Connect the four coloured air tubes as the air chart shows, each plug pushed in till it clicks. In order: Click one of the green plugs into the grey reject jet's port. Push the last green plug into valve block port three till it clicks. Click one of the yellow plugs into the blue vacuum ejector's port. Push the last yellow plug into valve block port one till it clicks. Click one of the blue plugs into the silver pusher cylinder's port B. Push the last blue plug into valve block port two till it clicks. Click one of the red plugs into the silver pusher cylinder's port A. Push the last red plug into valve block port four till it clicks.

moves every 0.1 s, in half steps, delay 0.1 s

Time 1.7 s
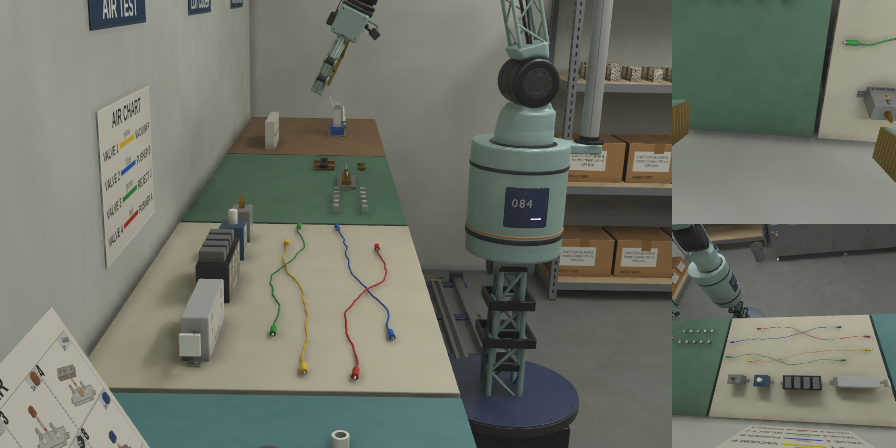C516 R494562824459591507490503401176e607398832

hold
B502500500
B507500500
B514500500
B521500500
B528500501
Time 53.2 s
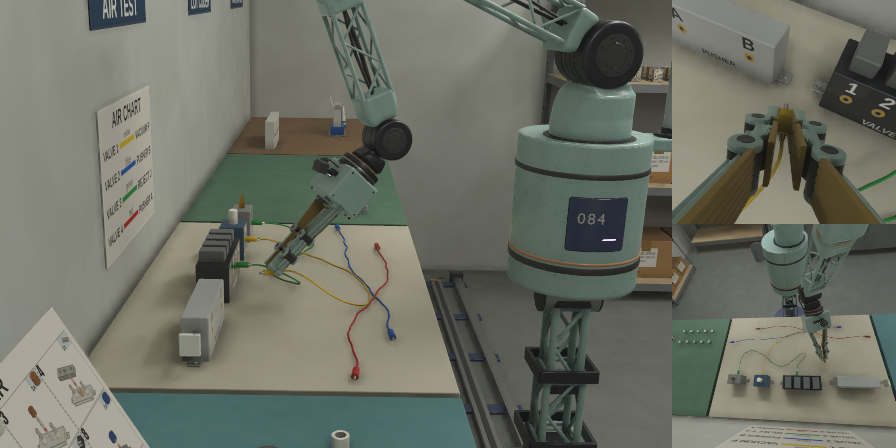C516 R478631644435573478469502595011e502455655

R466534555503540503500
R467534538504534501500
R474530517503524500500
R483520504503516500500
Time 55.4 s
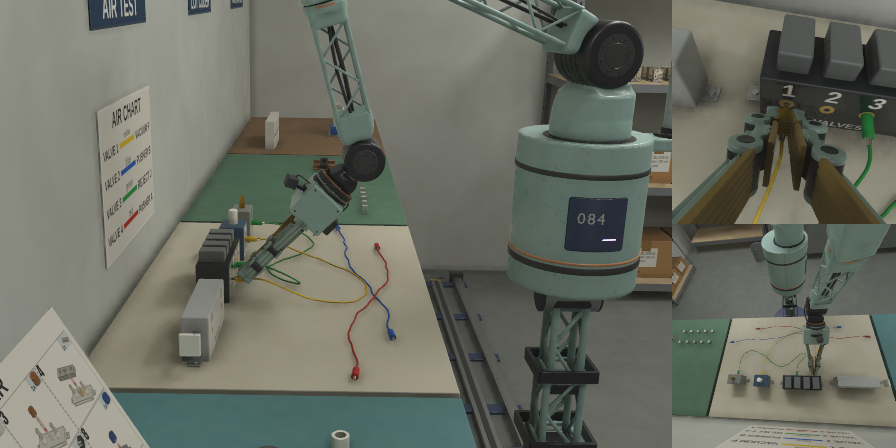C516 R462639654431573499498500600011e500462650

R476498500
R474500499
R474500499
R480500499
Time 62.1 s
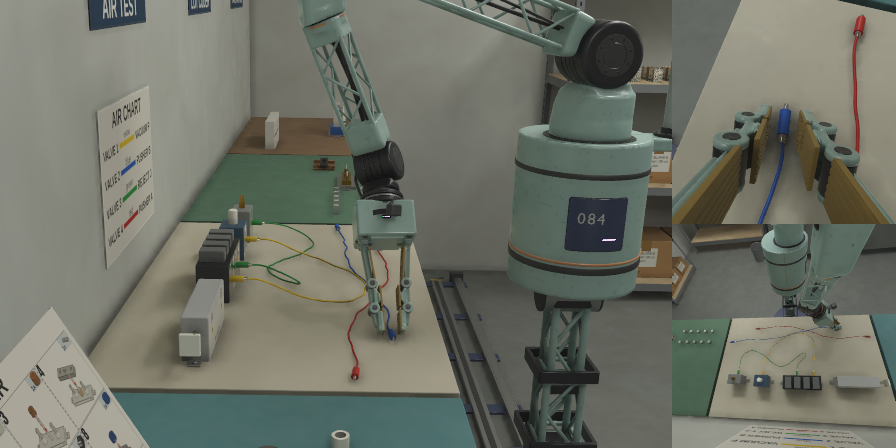C516 R535649611507577437401500489028e495470656

R500502500500500500490
R498502499500500500475
R498502499
hold
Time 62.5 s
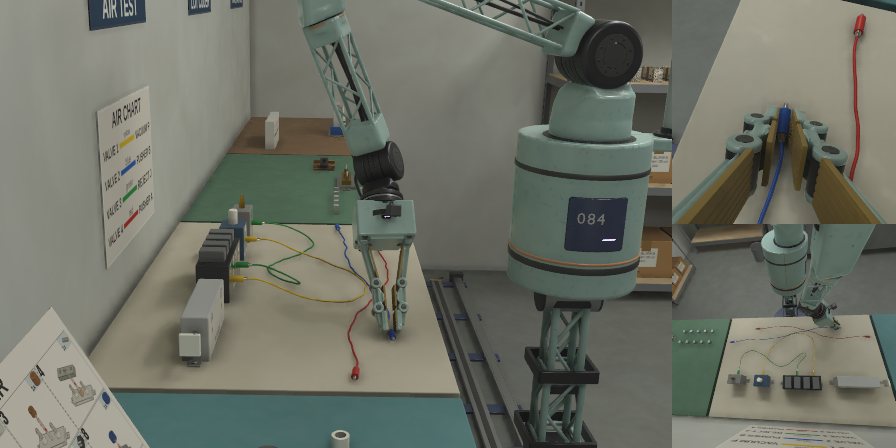C516 R535649610507578437401500489012e495471656

hold
hold
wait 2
R500492500500504500500
R497482500500510500500
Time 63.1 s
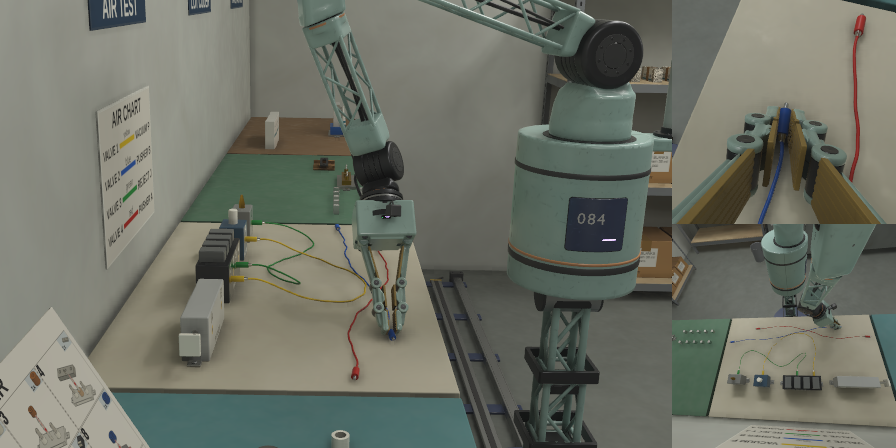C516 R535649611507578437401500489011e495471656

R494464500500522500500
R489452501500530500500
R476448503502536501500
R465452504500538500500
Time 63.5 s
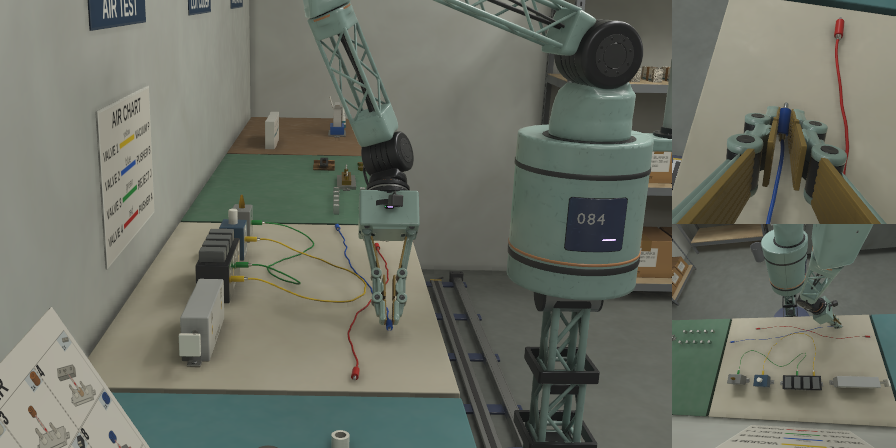C516 R534642611498578437400500503011e497465655

R454458505499538502500
R449464506499538502500
R445472505499538502500
R442478505499540502500
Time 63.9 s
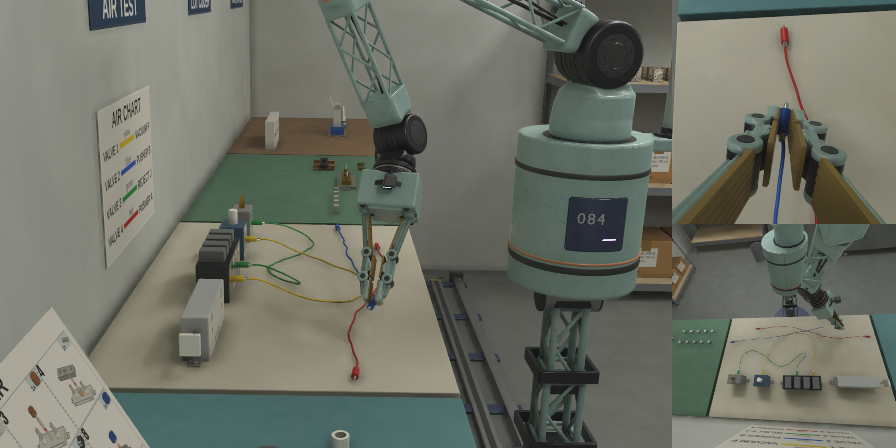C516 R525633612482578440404501529011e502456653

R441482504500540503500
R439486506502540501500
R437490506503540503500
R437494506503540503500
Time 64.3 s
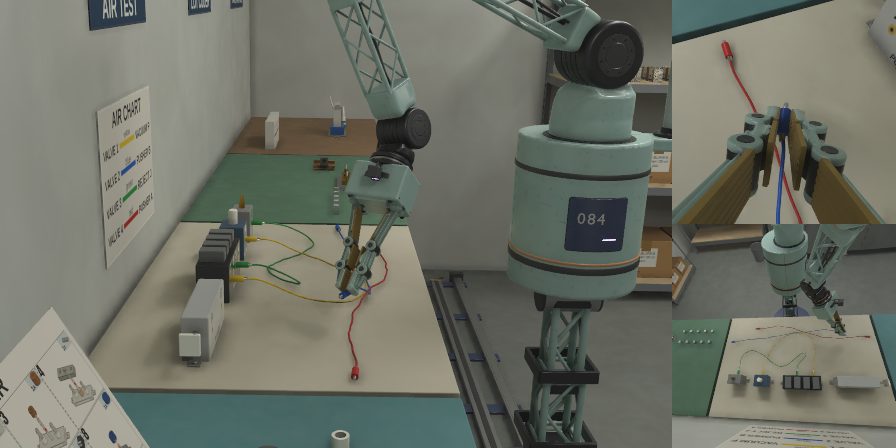C516 R513629613467578446416501554011e506451648

R438496504503540503500
R438500504502542501500
R437502506503542503500
R437506506503540503500
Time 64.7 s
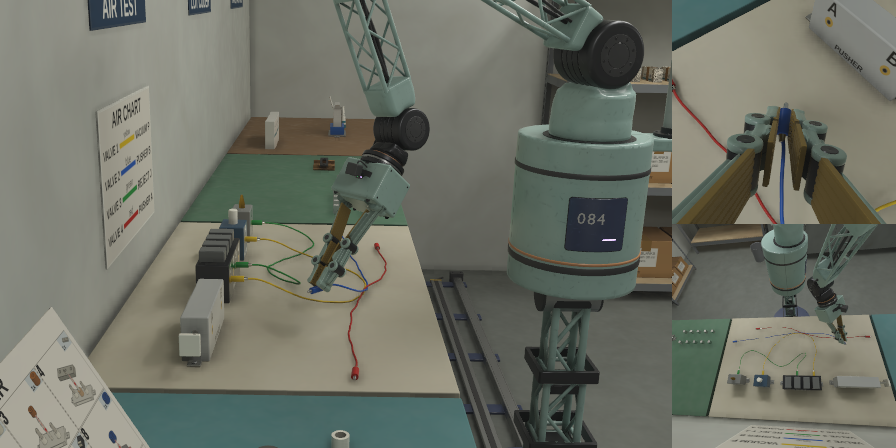C516 R500628614454578457433502574011e510449640

R438508504503540503500
R436510503503542503500
R439514503503542503500
R441518504503542503500
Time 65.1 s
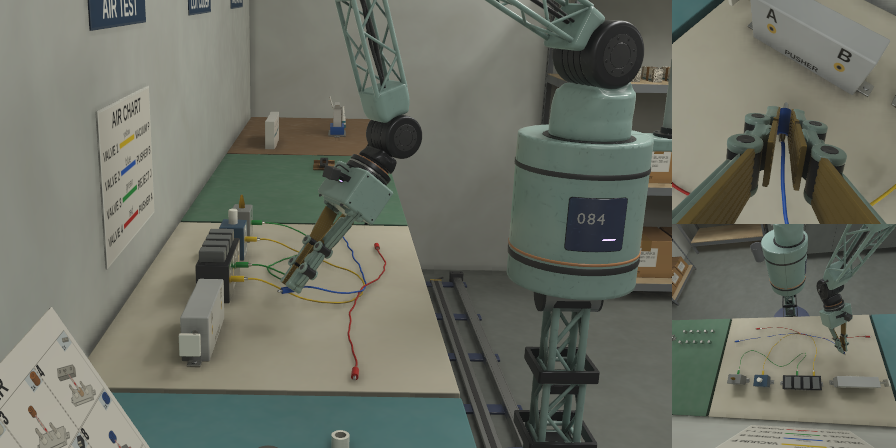C516 R487630616444578471456502590011e514448631

R442524503503540503500
R445528502504540501500
R455530500503536500500
R463528500502530501500
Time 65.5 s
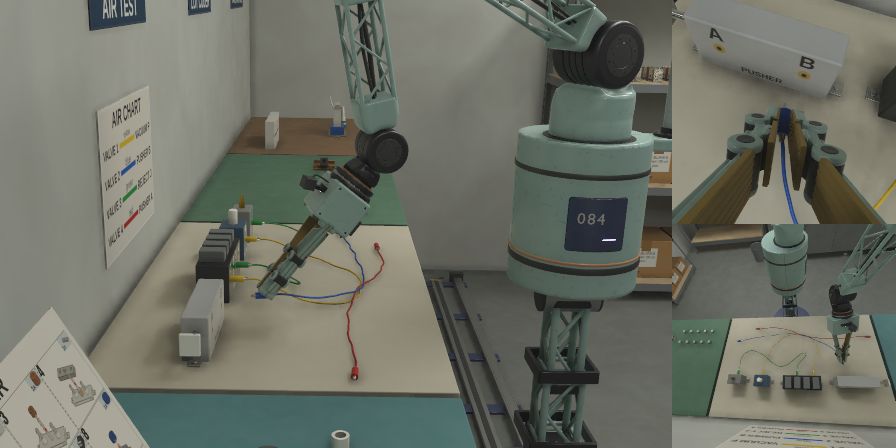C516 R475634616438578488482501598011e517451621

R476522497502520501500
R489514498502512501500
R496508499502506501500
hold
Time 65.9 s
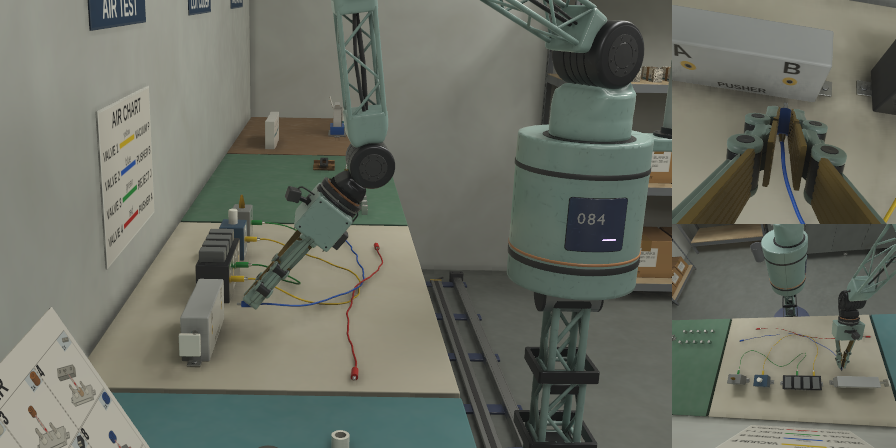C516 R470639616437578498498500600011e518455615

hold
hold
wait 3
R499500502
hold
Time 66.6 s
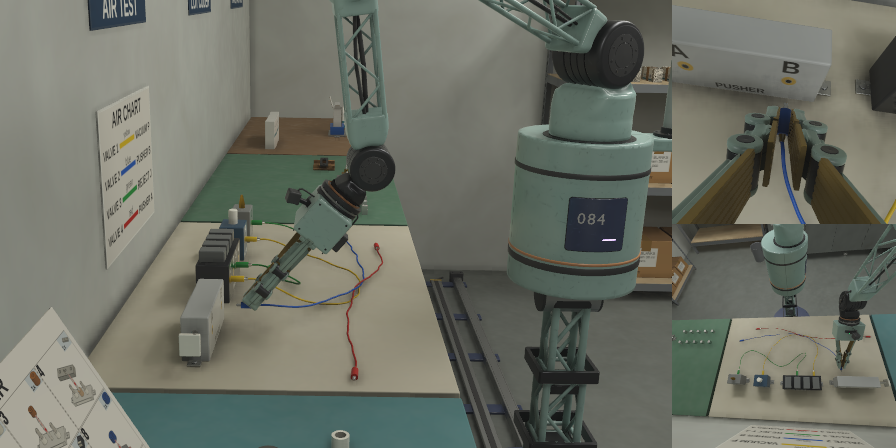C516 R470639616437577499499500600011e518456614

hold
hold
R493500499
R486500498
R477500499
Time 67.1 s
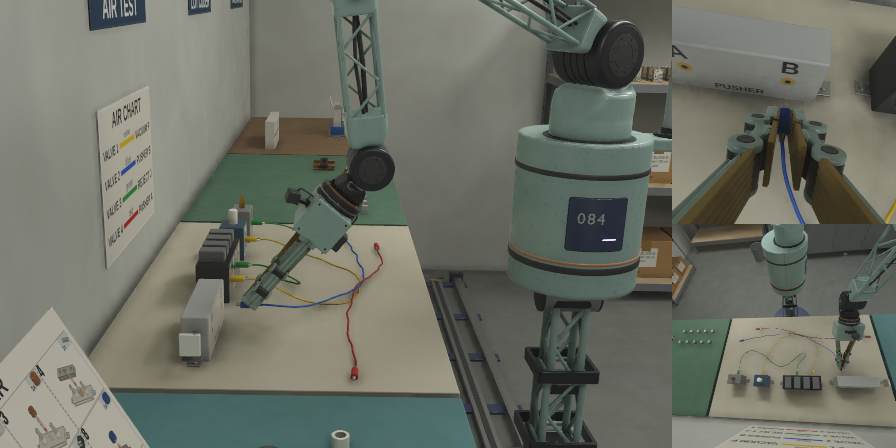C516 R469639617437577499498500600011e518456615

R474498499
R476498500
R482500500
R482500500
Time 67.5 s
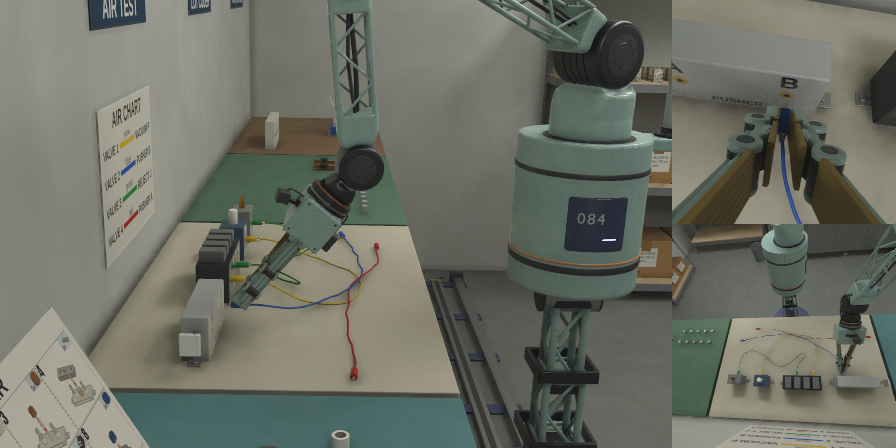C516 R464639616437578499499500600011e517455616

R482500500
R482500500
R479500500
R479500500
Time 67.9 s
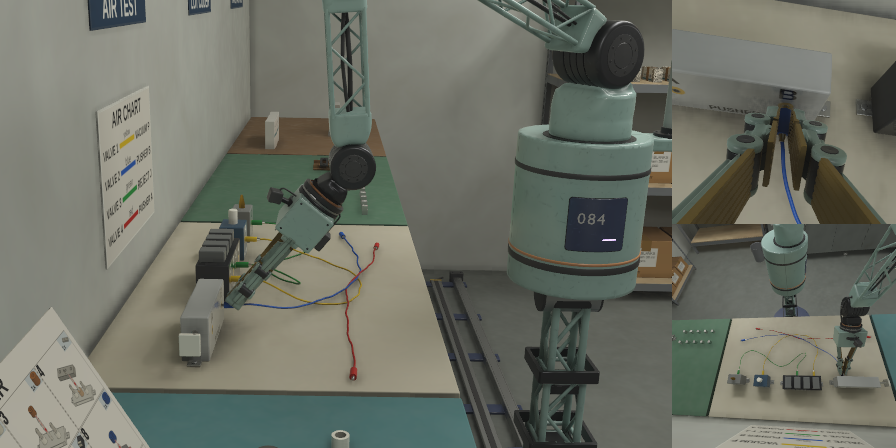C516 R461639616437578499498500600011e516455618

R480500499
hold
hold
R490498499
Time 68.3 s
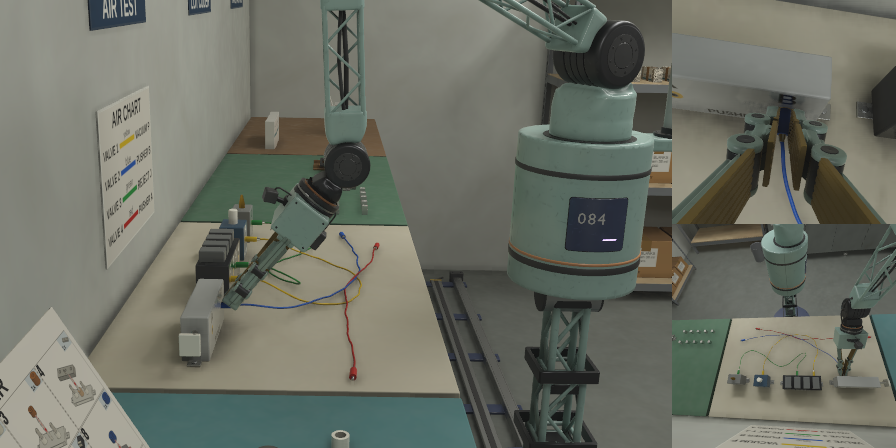C516 R460639616438579499499500600011e516455619

R498498499
R501498498
R506498500
hold
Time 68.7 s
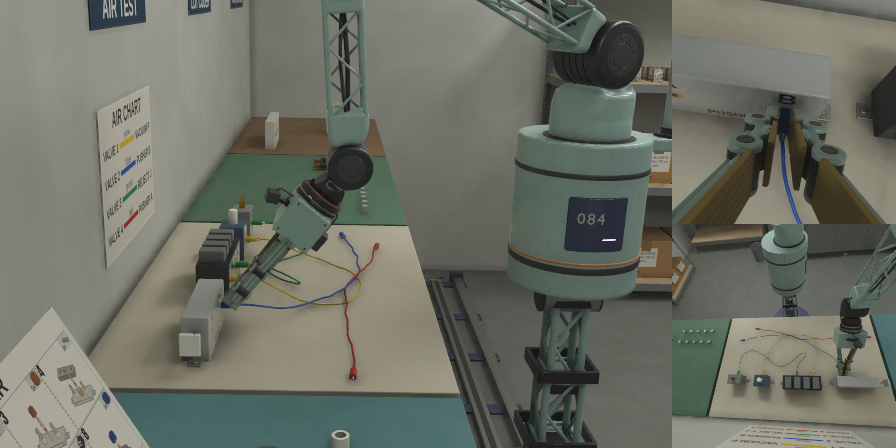C516 R460639616437577499498500600011e516455619

hold
R500500500500500500500
hold
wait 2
R501500498500500500523
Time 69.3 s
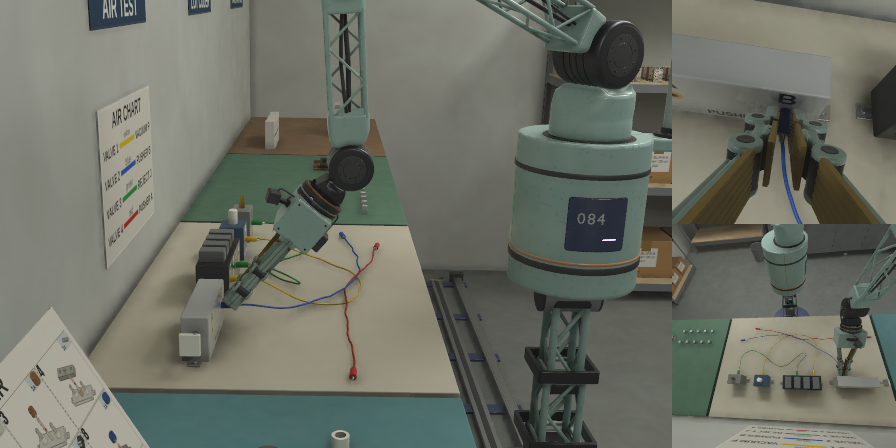C516 R460639616437577499499500600011e516456618

hold
hold
hold
R502498501
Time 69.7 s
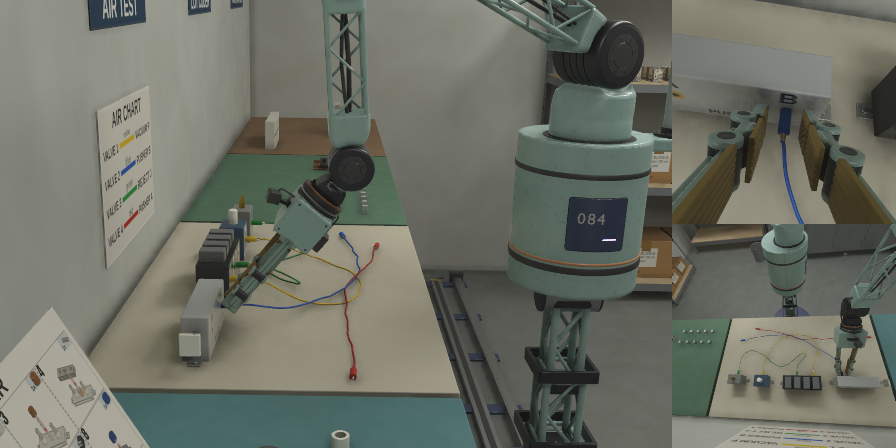C516 R460639616436577499499500600034e516456618

R506488502500502500500
R514474505500506500500
R527460524500514500500
R539452550500522500500
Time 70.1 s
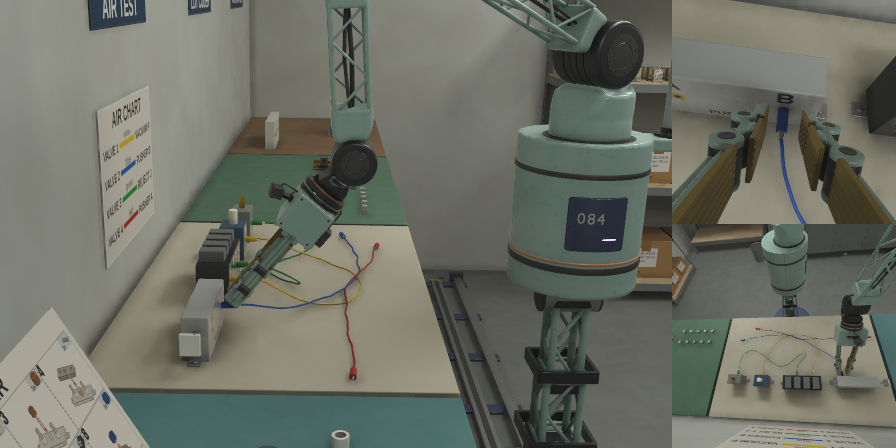C516 R462636617436577501501500600034e517453618

R545456576500526500500
R546468593501526498500
R543480603503528500500
R540488606503528500500
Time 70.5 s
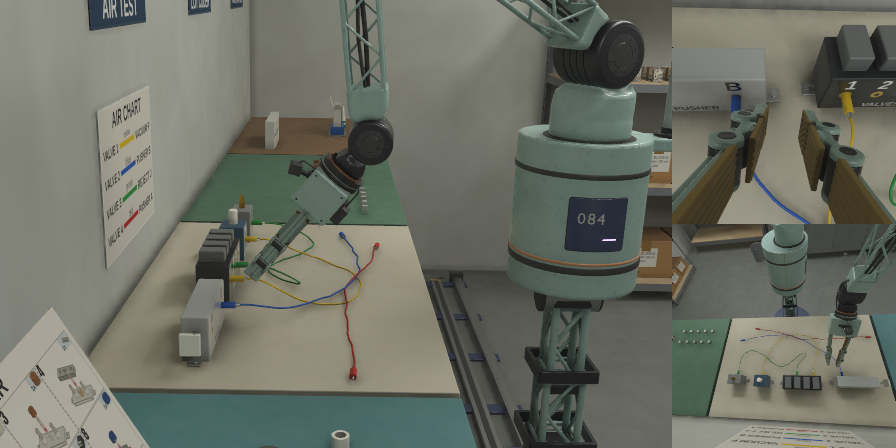C516 R471627633438578511518501598034e521445621

R540492606503528500500
R537494609503530500500
R537496609504530501500
R537496609504530501500
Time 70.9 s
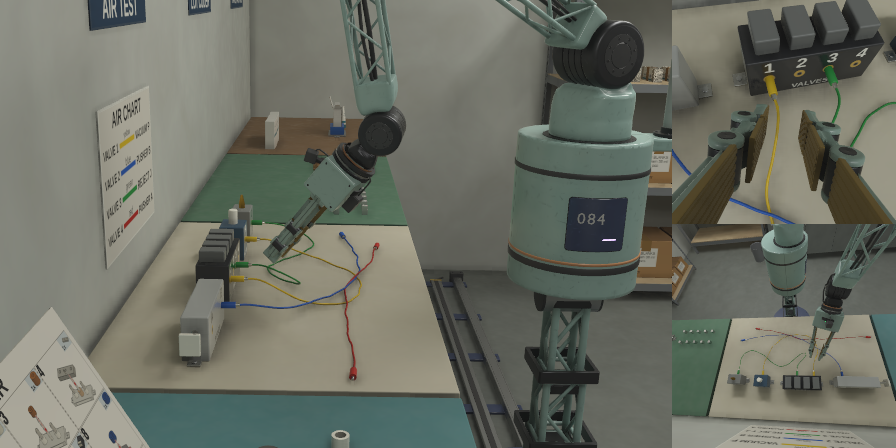C516 R480626654441578522536502593034e518443629

R537498609504530498500
R536500611503530500500
R536502611503530500500
R536504611504530501500
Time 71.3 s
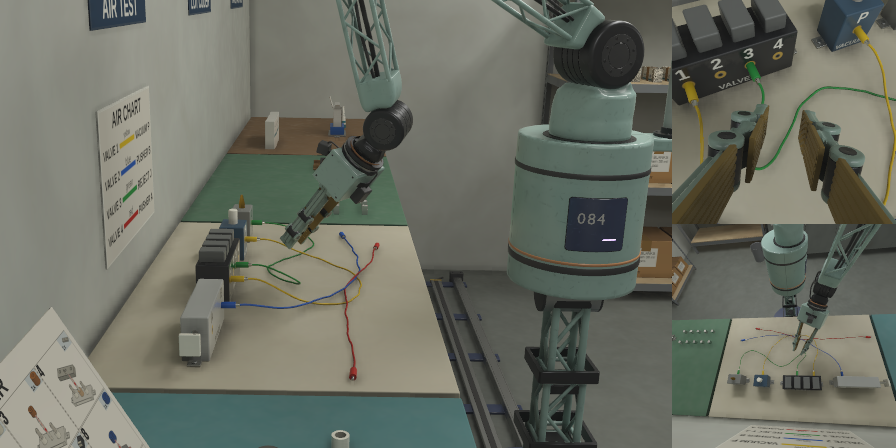C516 R487625677446577533554502584034e513443640

R536502611506530500500
R535504610504528498500
R533506611503528500500
R536508611503530500500
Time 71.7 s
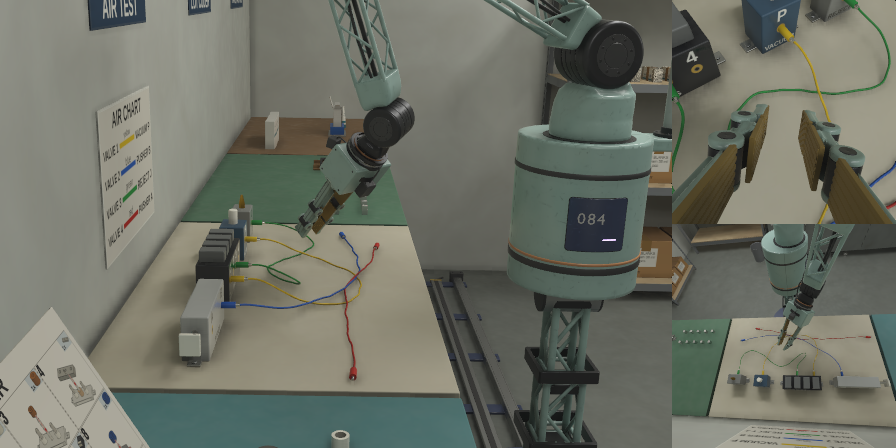C516 R494626699453577543569501573034e507445654

R536508608503530500500
R533510608503528500500
R532510610503528500500
R533512608503528500500
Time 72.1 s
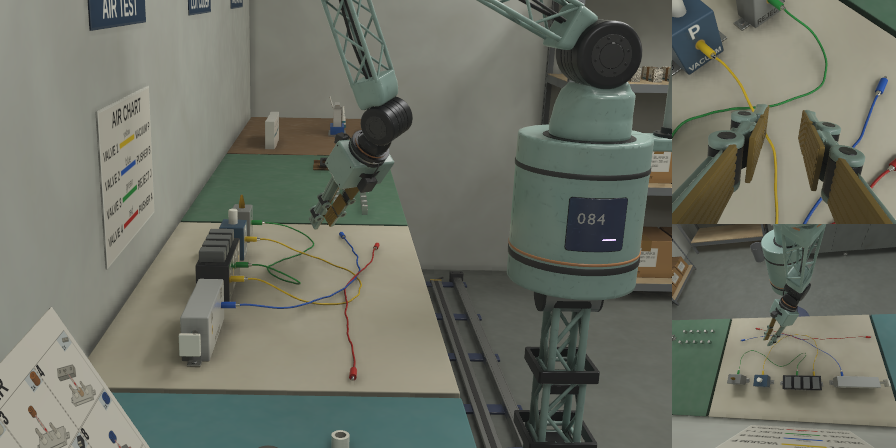C516 R501628721462577551581501558034e503448672

R533514608503528500500
R533518608503528500500
R531522607504528498500
R531524604504528498500
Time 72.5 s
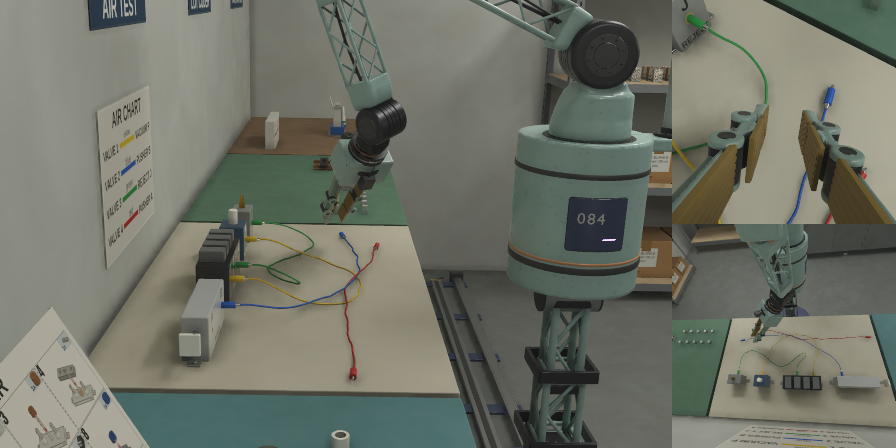C516 R508631743473577558591501541034e500451693

R526528592503526500500
R522532575503522500500
R515532547503516500500
R507526522503510500500
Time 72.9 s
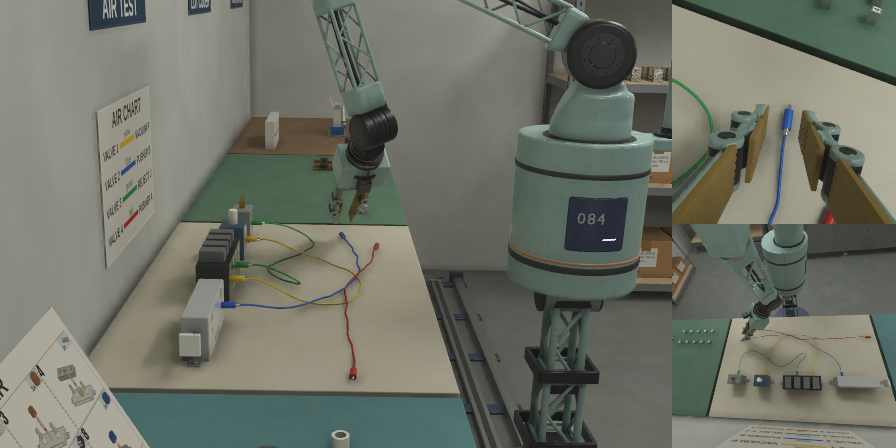C516 R513637761484576562597500526034e499457712

R501516508
hold
R500502500500500500500
hold
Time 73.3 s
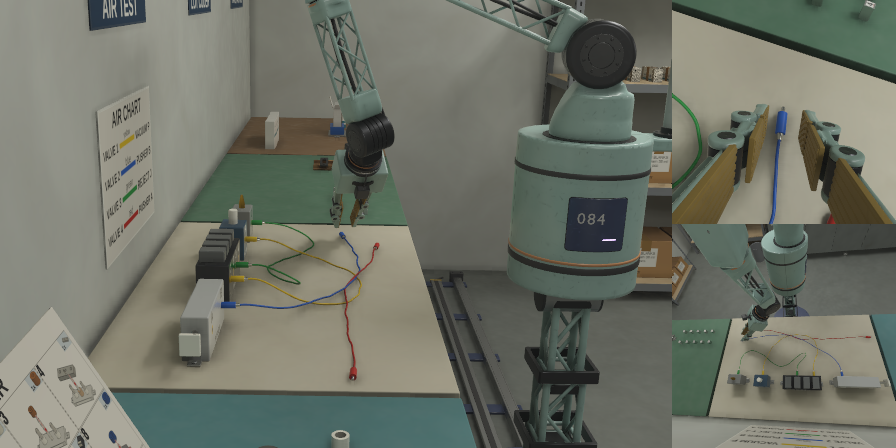C516 R514640763485576563597500523034e498461714

R500500500500500500494
R499504504
R498512509
R497522513
R495530514500502500500
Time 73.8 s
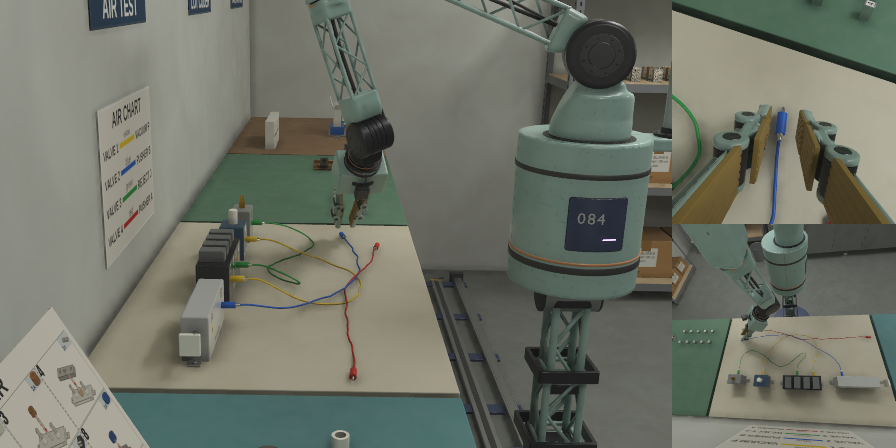C516 R514641764485576563597500523028e498462715

R497532513
R499530507
R500522503
R498514499
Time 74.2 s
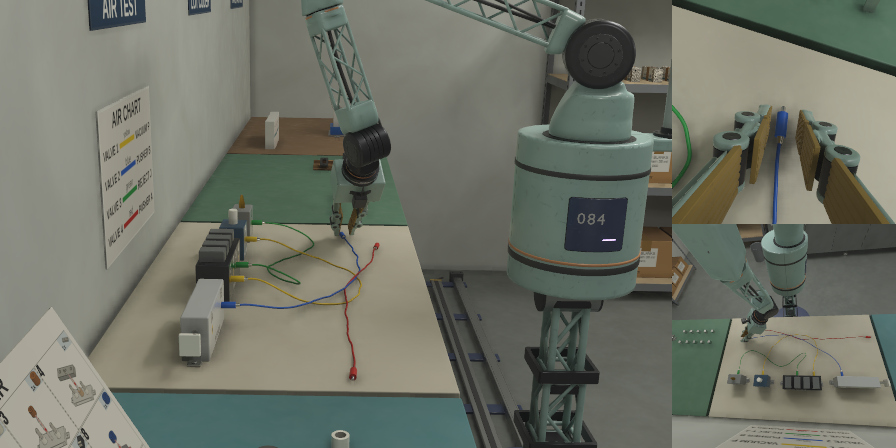C516 R513647766486576564598499522028e495469718

R498508499
hold
hold
R499502502499500502490
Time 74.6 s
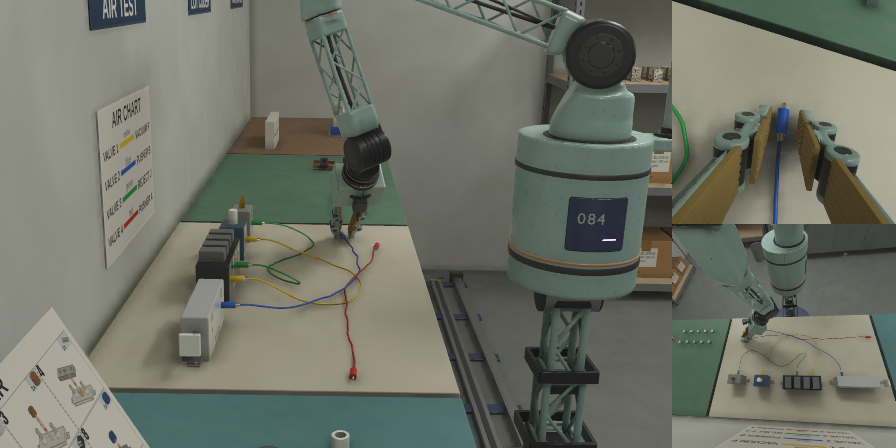C516 R513649766486576564598500522028e495471718

R499502502500500500490
R499502502500500500490
hold
R500500500500500500482
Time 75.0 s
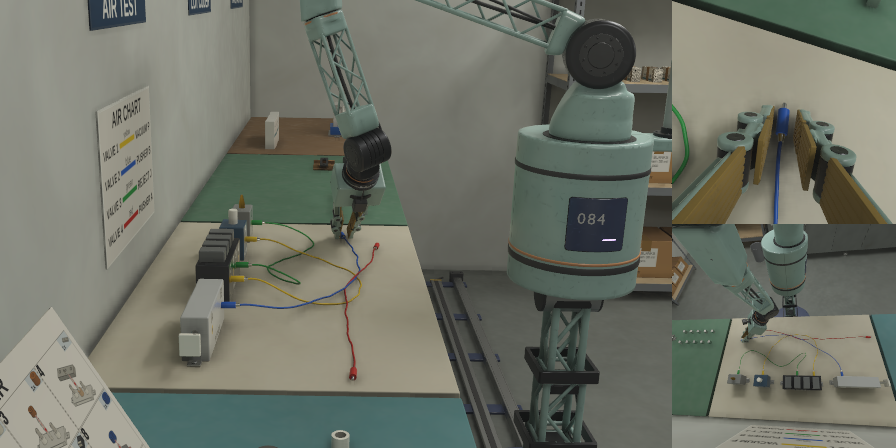C516 R513649766486576564598500522018e495471718

hold
hold
R500500500
hold
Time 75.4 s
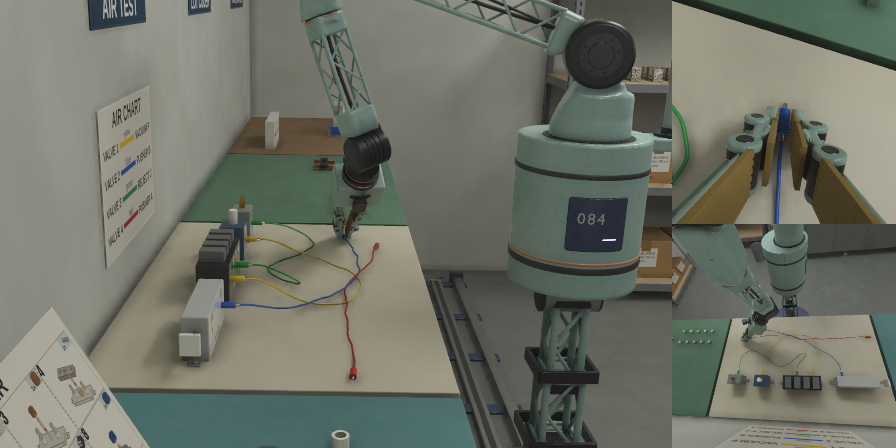C516 R513649766486576564598500522012e495471718

hold
R500486497500494500500
R497468492500488500500
R489446470500480500500
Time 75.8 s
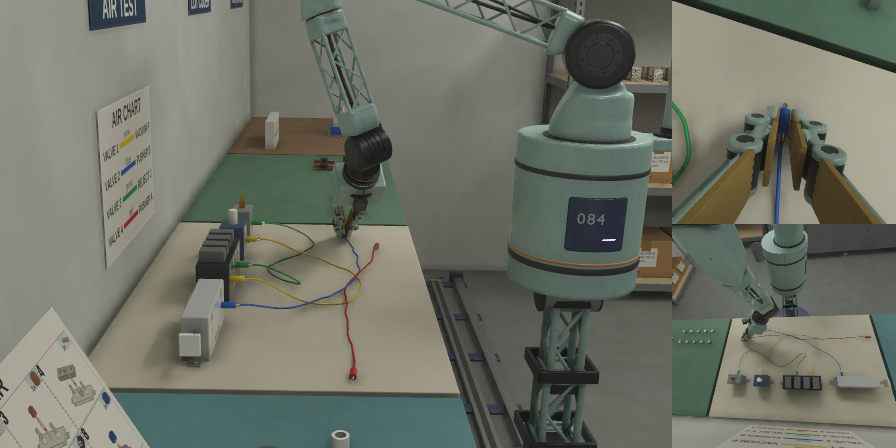C516 R513647766484576563597500524011e495470718

R481436446500472500500
R472438420500466500500
R467452407500464500500
R462466398500462500500
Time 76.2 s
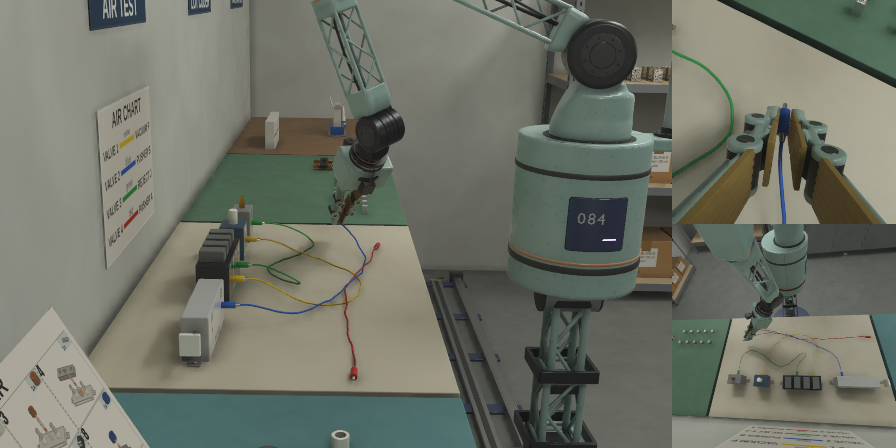C516 R508635753472576559590500543011e498459711

R460474394500462500500
R463480391499462502500
R463486391499462502500
R460492391499462502500
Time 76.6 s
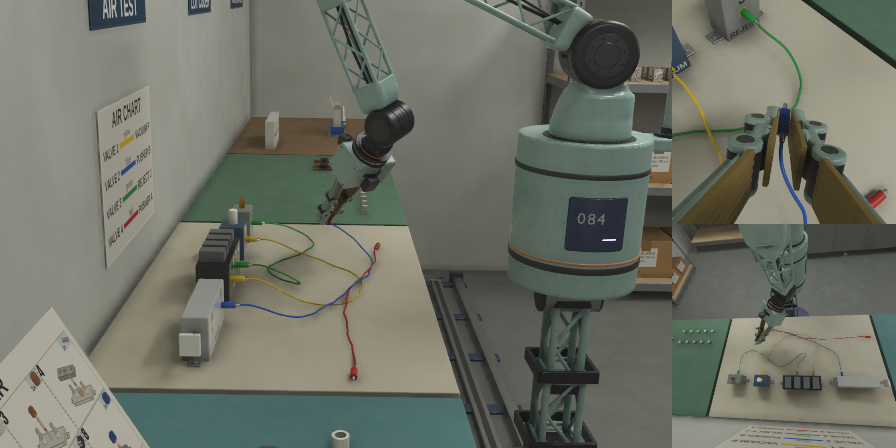C516 R501629732458576550576499565011e499454692

R460494391497462500500
R457496391497460500500
R457498391497460500500
R457504391497460500500
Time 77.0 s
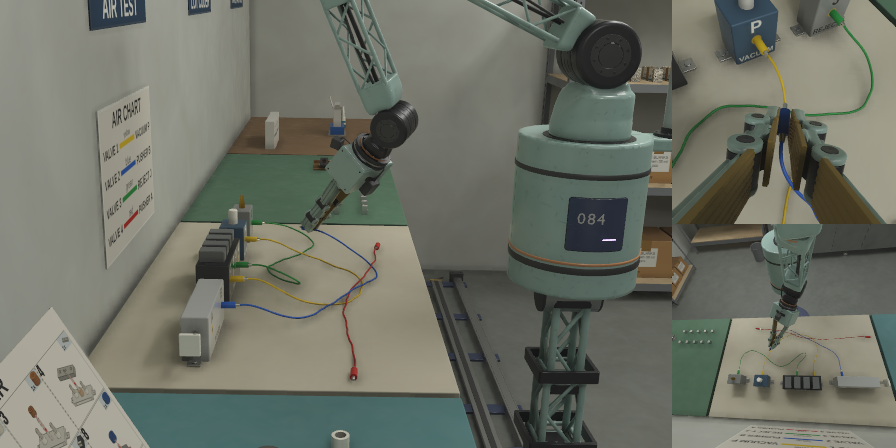C516 R493628709447576538556499583011e500452675

R456506392497460500500
R454510394496460502500
R452514394496460502500
R449520397496460502500
